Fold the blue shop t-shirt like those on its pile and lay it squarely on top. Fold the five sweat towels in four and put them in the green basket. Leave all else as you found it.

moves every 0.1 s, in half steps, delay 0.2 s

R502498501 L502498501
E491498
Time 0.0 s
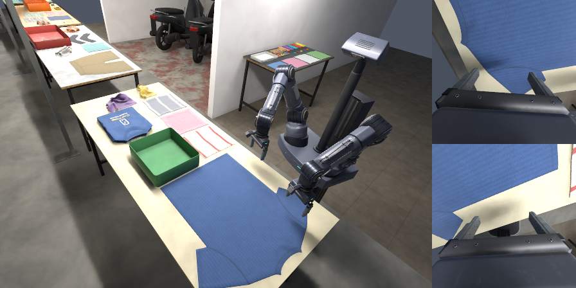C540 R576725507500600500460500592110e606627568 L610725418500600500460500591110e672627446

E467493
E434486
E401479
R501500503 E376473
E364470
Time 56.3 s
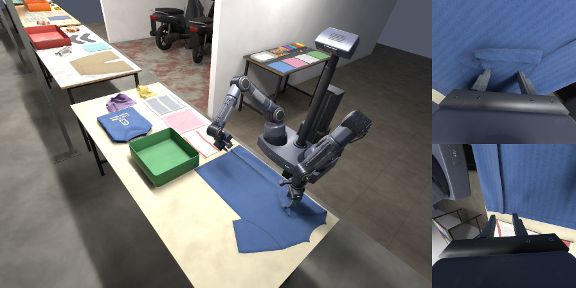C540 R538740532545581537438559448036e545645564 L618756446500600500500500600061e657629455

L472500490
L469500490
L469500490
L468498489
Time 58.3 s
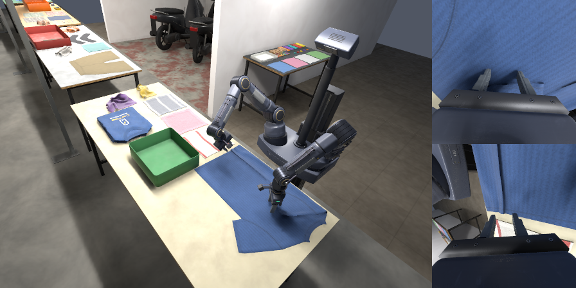C540 R538740532545581537438559448036e545645564 L590753435500600500504500600058e643638450

L478460479500518500496
L478462479500516500500
L480466481500516500500
L484470484500514500500
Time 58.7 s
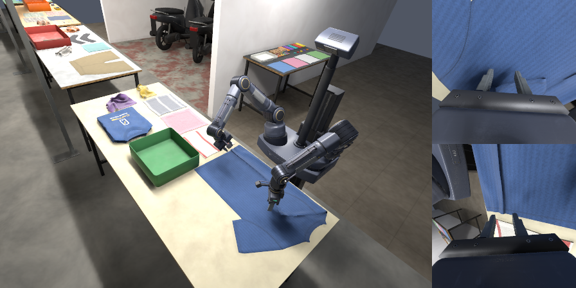C540 R538740532545581537438559448036e545645564 L586747431500600500515500599047e644638449

L489476488499510502500
L494486492499506502500
L500494497500502500497
L502500501500500500497
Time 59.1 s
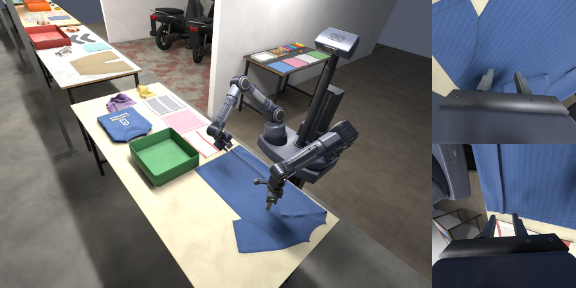C540 R538740532545581537438559448036e545645564 L582740427500600500526500597047e645639449

L502500501500500500497
hold
hold
hold
R502496501 L502494501
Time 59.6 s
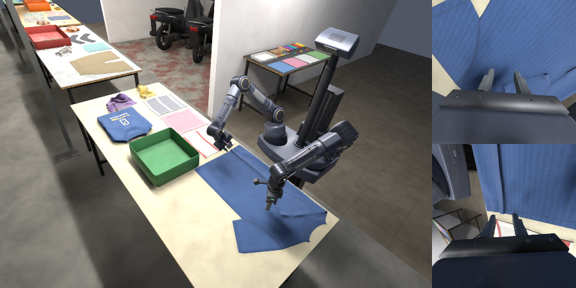C540 R538740532545581537438559448036e545645564 L582740427500600500526500597044e644639449

R502484501e497488497 L502482501e501488496
R503468500e497470497 L502466501e501472496
R503454500e500458497 L503454500e500460497
R502444501e503454500 L502446501e502454501
R502446501e500456500 L502448501e500456503
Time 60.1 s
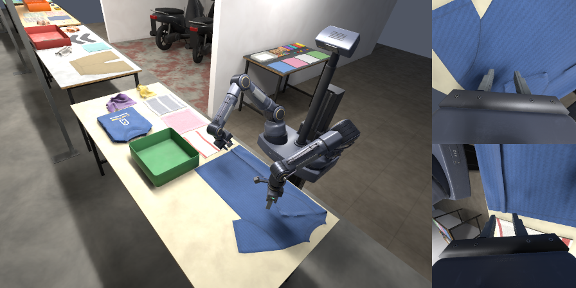C540 R538736532545581537438559448036e545642564 L582736427500600500526500597044e645636448

R502454501e498460499 L502454501e497458500
R502460501e497462497 L502458501e498460499
R502460501e498462496 L502458501e497462497
R502458501e498462496 L502458501e498460499
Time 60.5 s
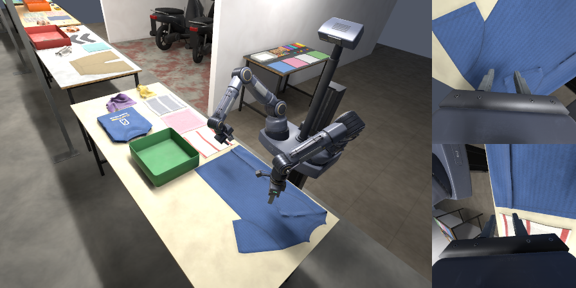C540 R538727532545581537438559448036e546632564 L582727427500600500526500597044e645626449

R502460501e497462497 L502460501e497462497
R502466501e494464495 L502468501e494462495
R502482501e494480495 L502482501e493476496
hold
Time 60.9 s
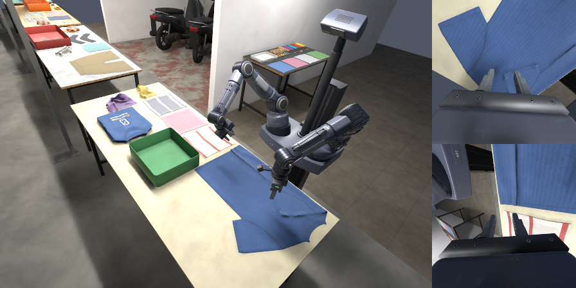C540 R538718532545581537438559448036e546623564 L582718427500600500526500597044e645617449

hold
hold
hold
hold
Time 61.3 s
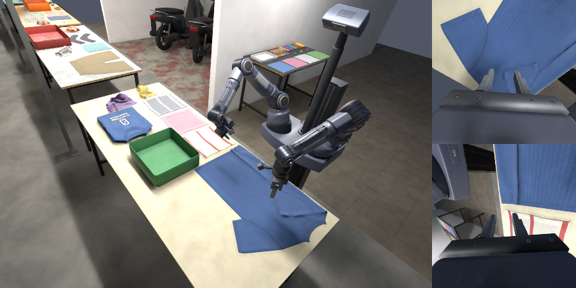C540 R538715532545581537438559448036e545621564 L582715427500600500526500597044e645614448

B506500500
B519501500
B534501499
B543501499
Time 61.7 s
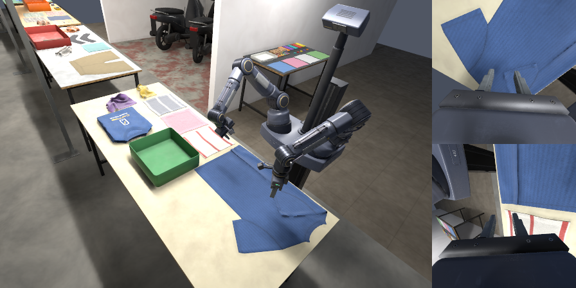C540 R538715532545581537438559448036e545620563 L582715427500600500526500597044e644614448

B546501499
B542501499
B532501499
B515501500
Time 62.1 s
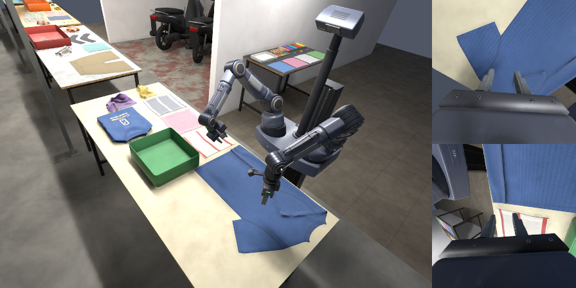C540 R525715521545581537438559448036e532621552 L568715416500600500526500596044e631614437

hold
hold
hold
hold
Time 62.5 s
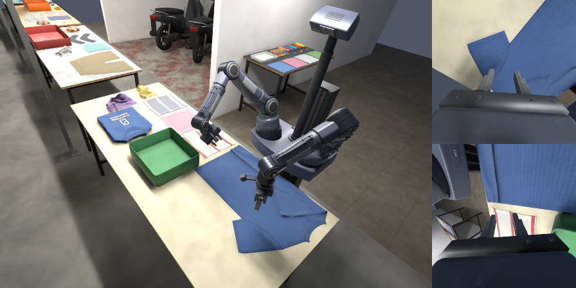C540 R519715515545581537438559448036e526620547 L562715410500600500527500596044e626613431

hold
hold
hold
R492512491495500506500 L496512486500508500500
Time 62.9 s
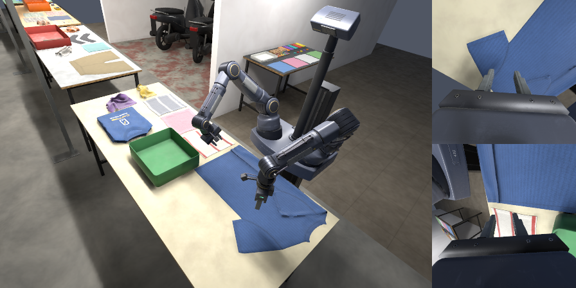C540 R519715515545581537438559448036e526621547 L562715410500600500526500596044e625614431

R478530479489500514500 L487528471500516500497
R469542472485500519500 L480542458500522500500
R464548468482500522497 L479548449500528500500
R459554461480500525500 L476552444499532502500
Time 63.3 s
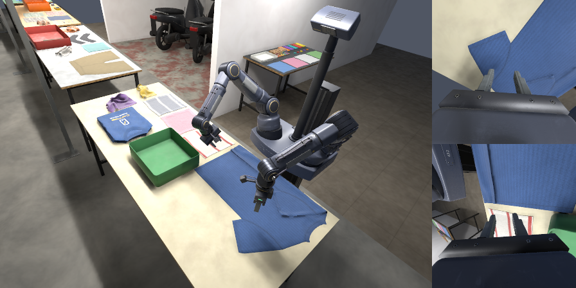C540 R517718513542584534435554446036e526621546 L561718408500600500532500595044e623617429

R456556459477500528500 L474556440499534502495
R455558458476500529500 L473558439499534502500
R453556459479500529500 L474558437499532502500
R456552462480500528500 L476554441499530502500
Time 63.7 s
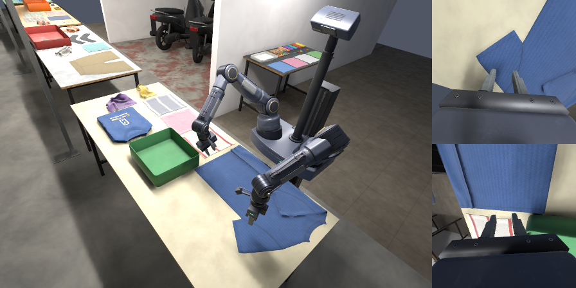C540 R508729505527594521428534440033e524624545 L556729396501600500552499585036e617629422

R462546464480500525500 L478548448500528500496
R469540469483500520500 L480540458500526500500
R475530477487500515500 L485532465499520502500
R486516486491500511500 L491518480499512502500
